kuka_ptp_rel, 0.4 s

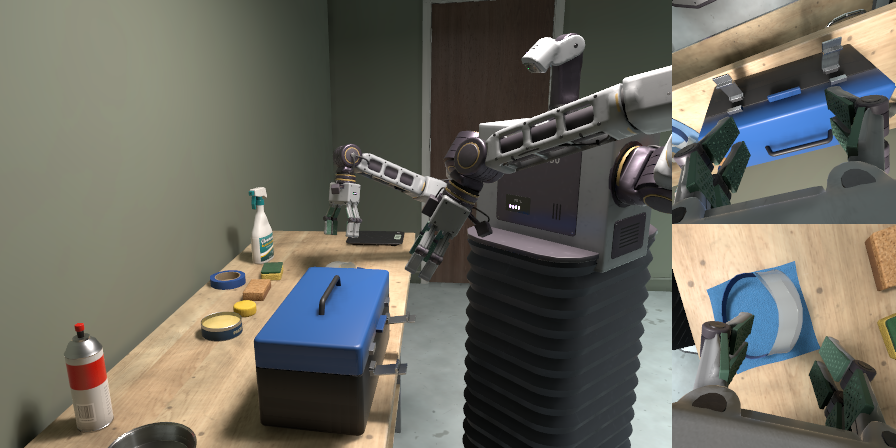R joints -49 35 73 128 -100 105 -28, 238 -586 173, 24 15 -96, 27 -96 -8, 73. L joints 131 35 -118 129 -87 47 -134, 445 -18 268, 33 -35 -88, 73 68 0, 91. Torso joints 442. Camera 1155 731 624, -54 -80 -26, -82 57 -3

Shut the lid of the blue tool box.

END
